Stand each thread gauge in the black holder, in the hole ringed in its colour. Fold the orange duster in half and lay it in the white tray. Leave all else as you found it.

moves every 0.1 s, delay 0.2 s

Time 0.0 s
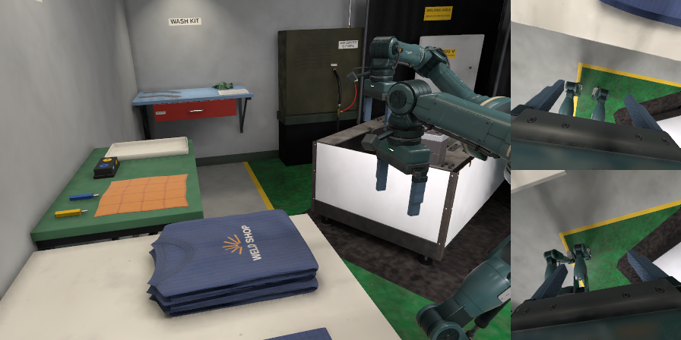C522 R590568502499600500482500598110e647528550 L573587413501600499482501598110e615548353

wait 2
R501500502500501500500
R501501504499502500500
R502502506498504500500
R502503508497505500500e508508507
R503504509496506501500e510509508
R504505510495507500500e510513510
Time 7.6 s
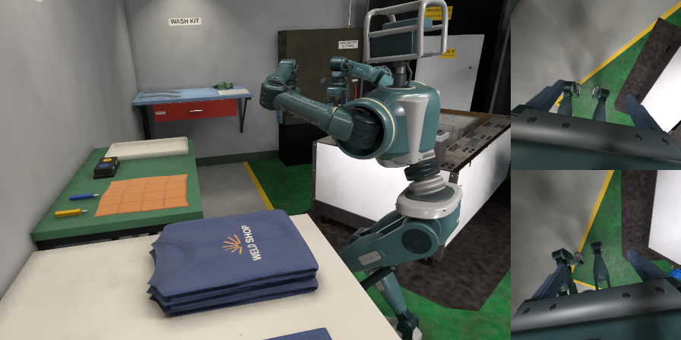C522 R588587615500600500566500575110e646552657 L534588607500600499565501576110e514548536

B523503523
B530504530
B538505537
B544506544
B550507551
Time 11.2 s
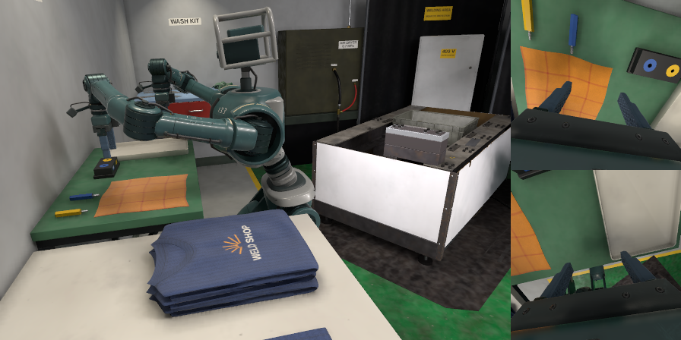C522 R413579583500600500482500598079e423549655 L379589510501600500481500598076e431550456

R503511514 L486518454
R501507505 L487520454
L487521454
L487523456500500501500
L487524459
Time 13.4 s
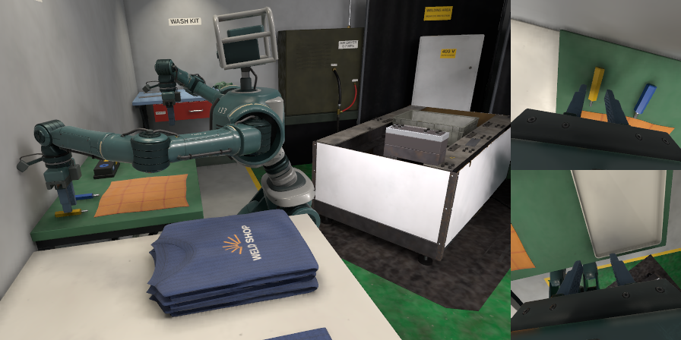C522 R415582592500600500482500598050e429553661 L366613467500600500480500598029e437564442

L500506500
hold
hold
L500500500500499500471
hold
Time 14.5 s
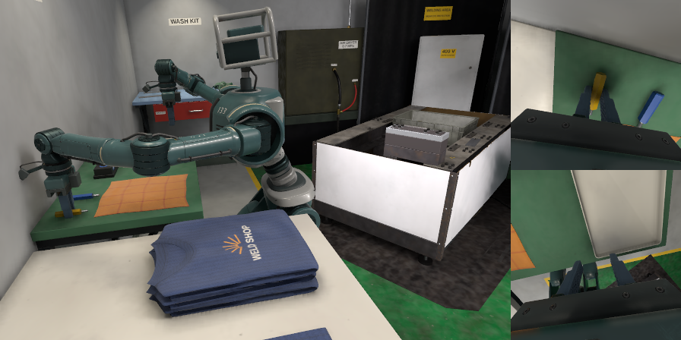C522 R415582592500600500482500598050e429553661 L366617466500600500479500598017e437565442

L515487528
L522487539
L525489544
L525491546
L525493546e494493509
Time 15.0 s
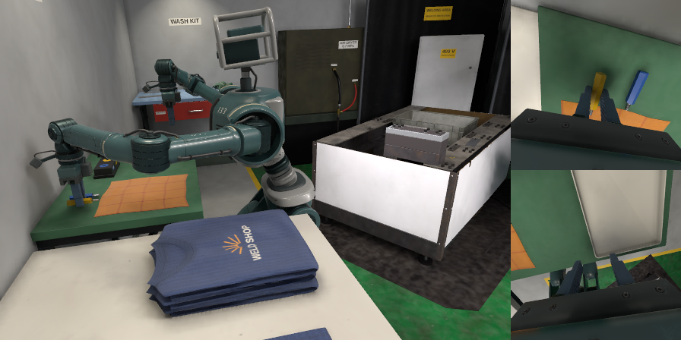C522 R415582592501600500482500598050e429553661 L373611480500600500480500598017e437563441

L525494545e493493511
L526496546e492494513
R500500500 L525497546
L525498546
L525499545
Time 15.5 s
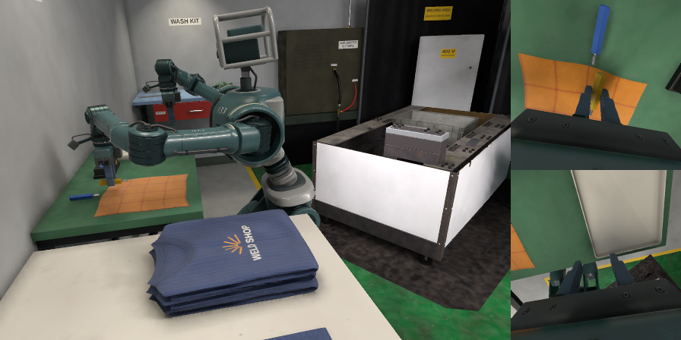C522 R415582592500600500482500598050e429553661 L387608506500600500480500598017e433559448

L525501546
L525504545
L525509545
L522513541
L517515530500501499500
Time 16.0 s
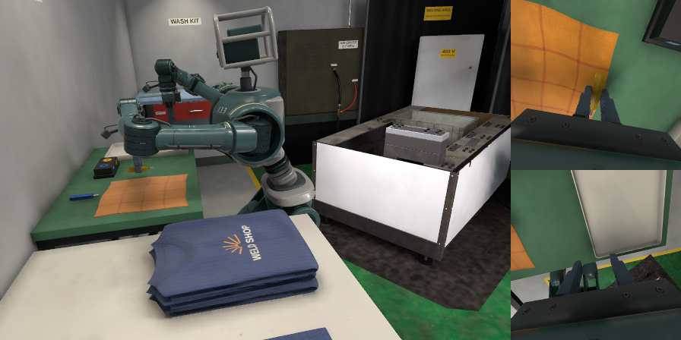C522 R415582592501600500482500598050e429553661 L401609531500600500480500598017e426559463

L510515518
L504513509
L501509503501500500515
hold
L500501499
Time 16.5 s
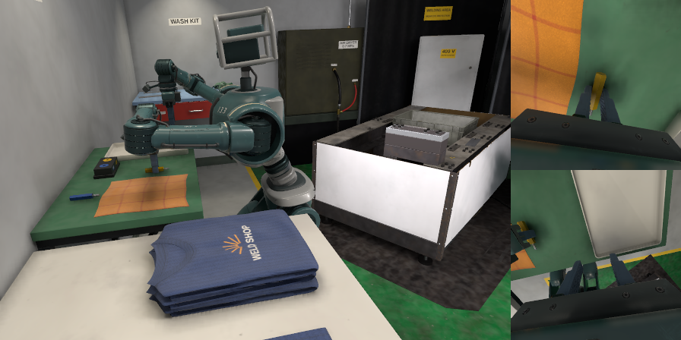C522 R415582592500600500482500598050e429553661 L407616544501600500481500598018e423562470

hold
L500501499500500499504
L500499499500500496500
L499497498501500491500
L498494499503500486500
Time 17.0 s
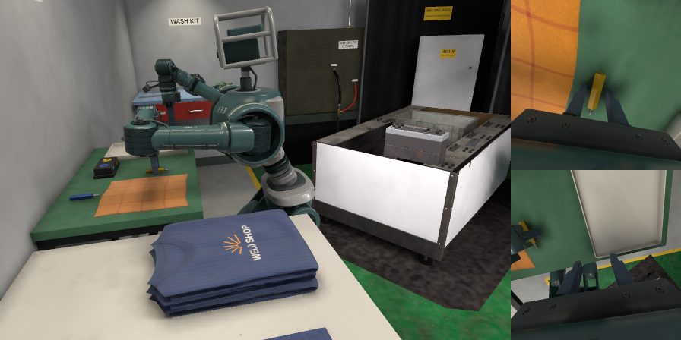C522 R415582592500600500482500598050e429553661 L407617544502600501481500598036e423563470

L497493499503500484500
L496494500503500483500
L496496500503500483500
L496498499504500482500
L496499499503500483500
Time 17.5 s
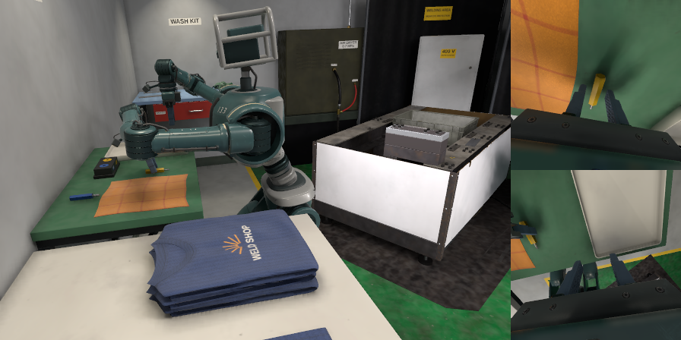C522 R415582592500600500482500598050e429553661 L406614543529595506481500598036e422567473

L498500500502501486500
L499501500502501489500e498501510
L500501500501500494500
hold
L500500500
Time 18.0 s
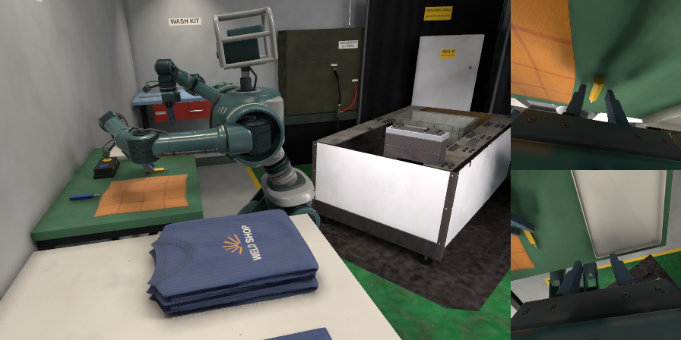C522 R415582592500600500482500598050e429553661 L404614543554584510481500598036e422570478

hold
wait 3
L500500499
hold
hold
hold
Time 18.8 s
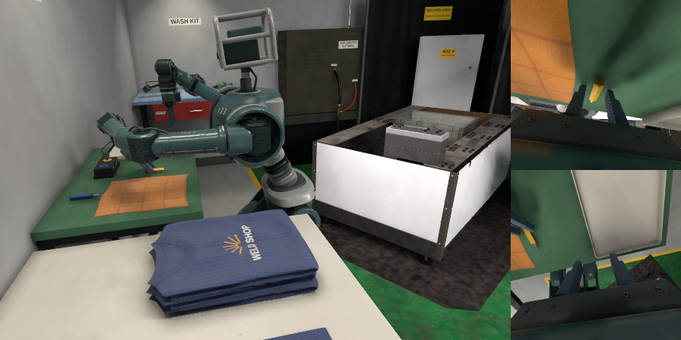C522 R415582592500600500482500598050e429553661 L404614543554584510481500598036e422570478

L500503501500500500494
L500505501
hold
L500502500
L500501500500500500471
hold
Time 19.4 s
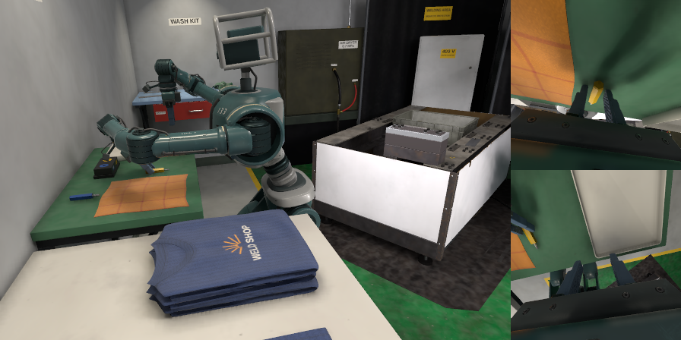C522 R415582592500600500482500598050e429553661 L404615543554584510481500598030e422571478

hold
hold
hold
hold
L497496500499502506500
L494491501498504512500
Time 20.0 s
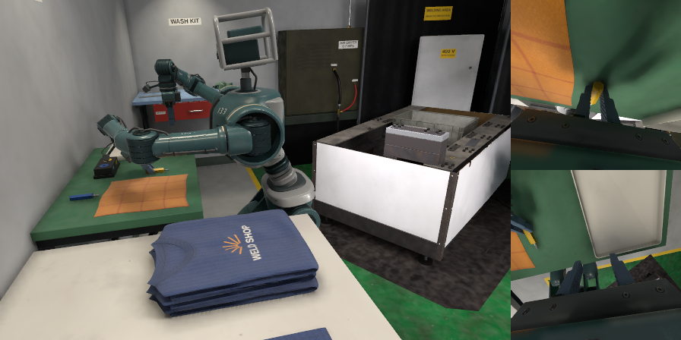C522 R415582592500600500482500598050e429553661 L404615543554584510481500598017e422571478

L487485503498506518500
L480480505498507523500
L474476507498508526500
L471475509498509526500
L469475511499509526500
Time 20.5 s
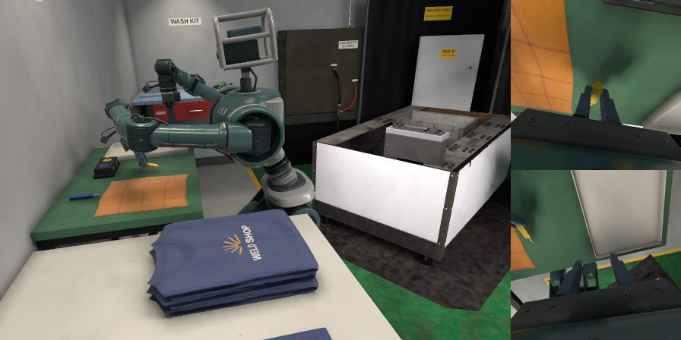C522 R415582592500600500482500598050e429553661 L396606545521598502493500600017e422559479

L467475511501508526500
L467476511502508525500
L467478512502508525500
L467479513503509526500
L468481513504509526500
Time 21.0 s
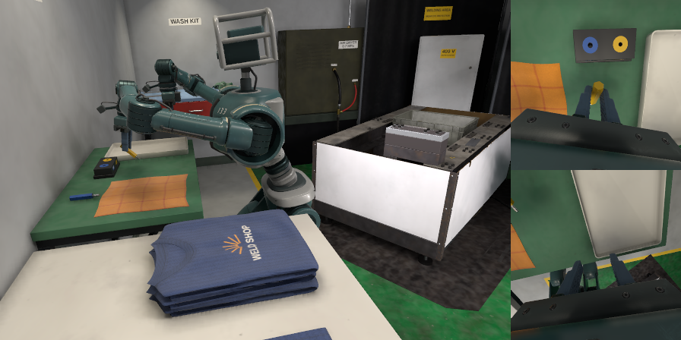C522 R415582592500600500482500598050e429553661 L377593551473596503509500600017e424548482

L469484512505508526500
L471489511506508525500
L474495511506508525500
L479502509506508524500
L487507507506507519500
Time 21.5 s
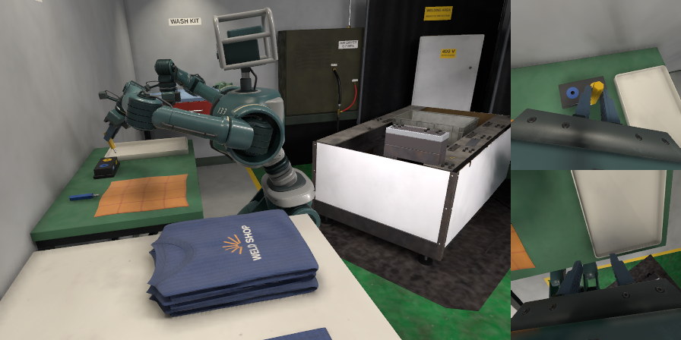C522 R415582592500600500482500598050e429553661 L361586557433572518525500597017e425548477

L494509503505505513500
L498506501
hold
L500500500500500500500
hold
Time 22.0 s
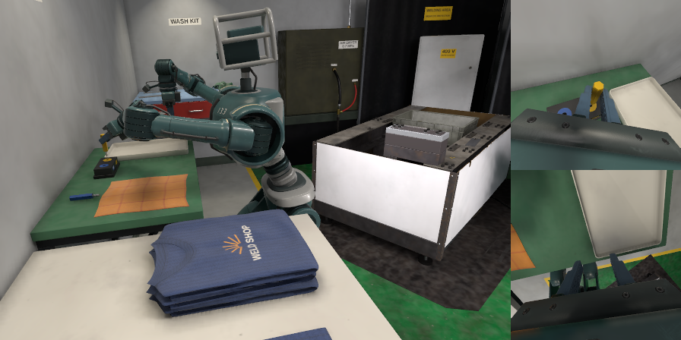C522 R415582592500600500482500598050e429553661 L357589559421555528533500594017e424553473

hold
L500501500
L500503500
L500505501
L500505501
L499505500
L500505500
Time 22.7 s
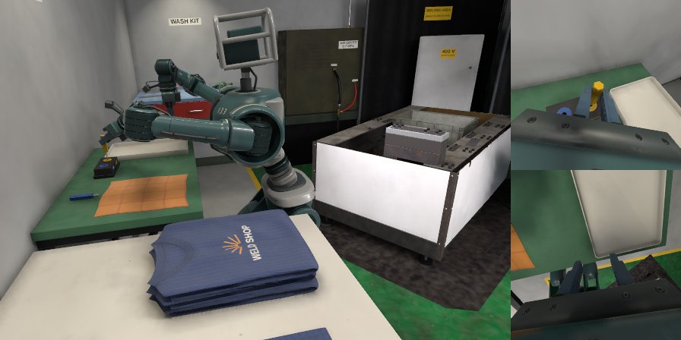C522 R415582592500600500482500598050e429553661 L357591560421555528533500594017e424554473

L500505500
L500505500
L500505500
L500505500
L500506500
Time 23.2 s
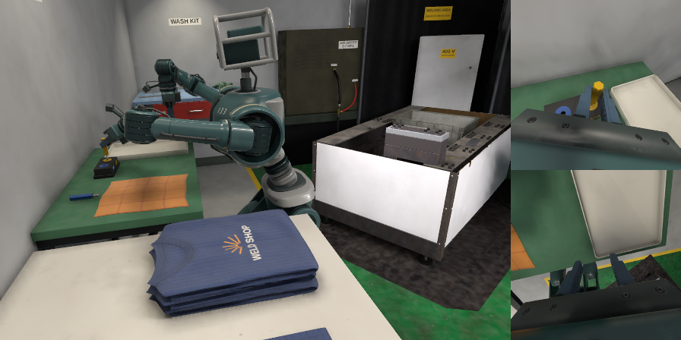C522 R415582592500600500482500598050e429553661 L357594559421555528533500594017e424555473

L500506500
L500505500
L500505500
L500505500
L500505500
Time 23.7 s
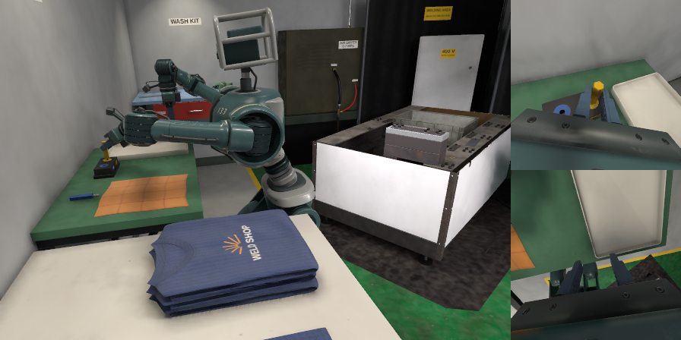C522 R415582592500600500482500598050e429553661 L357597560421555528533500594017e423557473

L500505500
hold
L500503500
hold
hold
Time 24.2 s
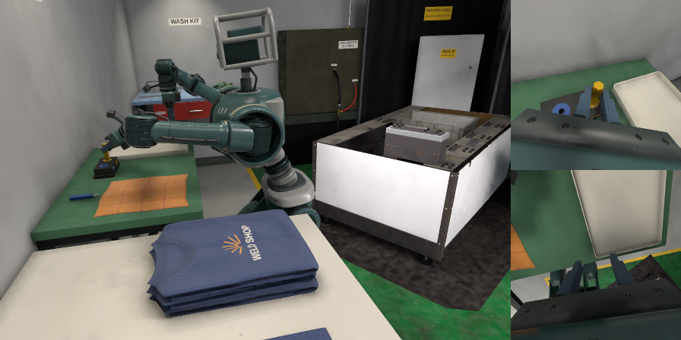C522 R415582592500600500482500598050e429553661 L357598560421554528533500594017e423558473

L500500500500500500500
hold
hold
hold
L500500500500500500519
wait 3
L501499499
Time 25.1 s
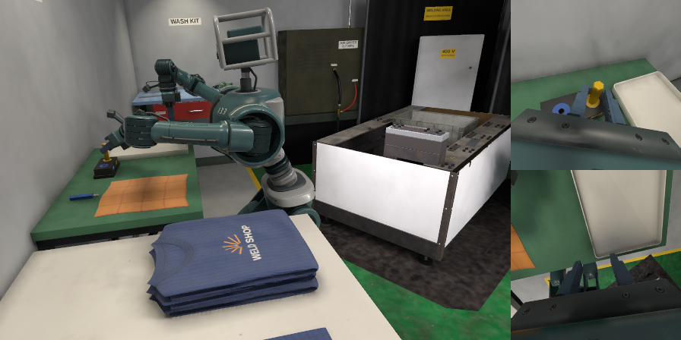C522 R415582592500600500482500598050e429553661 L357598560421554528533500594036e423558473

L509495497
L516491491499499499500
L515492479498497494500
L509496467497494488508
L504502457495490483500
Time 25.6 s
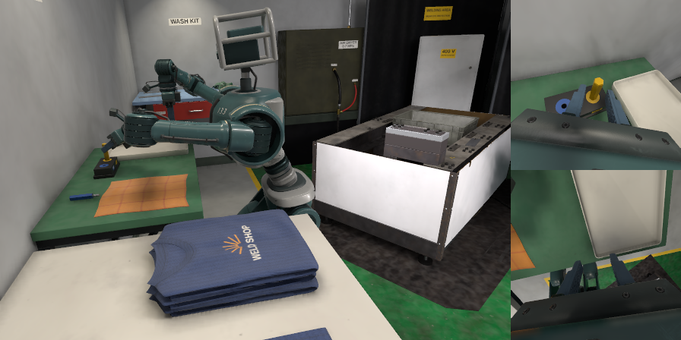C522 R415582592500600500482500598050e429553661 L362596557421556526532500595036e425555469

L501506451494488478500
L500508450495487476500
L500509449497487476500
L500511451498488477500
L500511452498488477500
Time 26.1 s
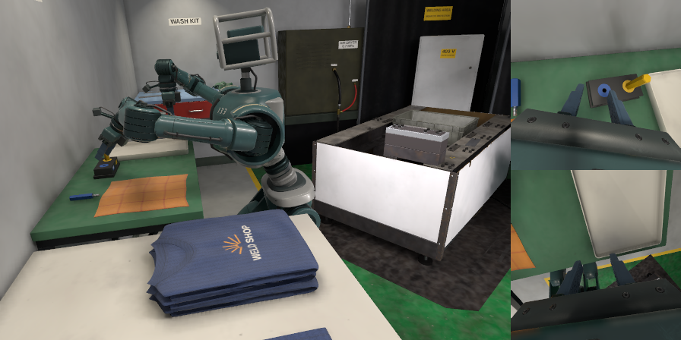C522 R415582592500600500482500598050e429553661 L363598531444583507512500599044e429550460

L500512452499487477500
L499513452501487477500
L499515454502488477500
L499516458502489480500
L498516469501493488500
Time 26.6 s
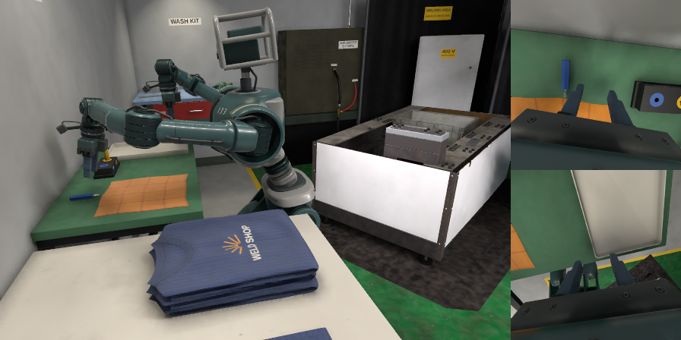C522 R415582592500600500482500598050e429553661 L364604505485599499488500599044e429555457

L498513482
L499507492
hold
L499500500
hold
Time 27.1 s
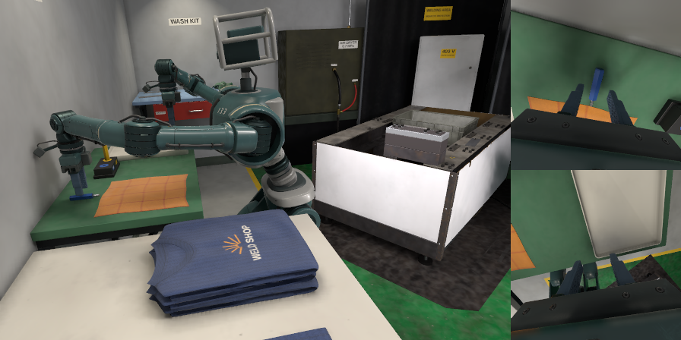C522 R415582592500600500482500598050e429553661 L363611493501600500480500598044e429558456

L500502500500500500485
L500510500
L499517500
L499515500
L499508500
hold
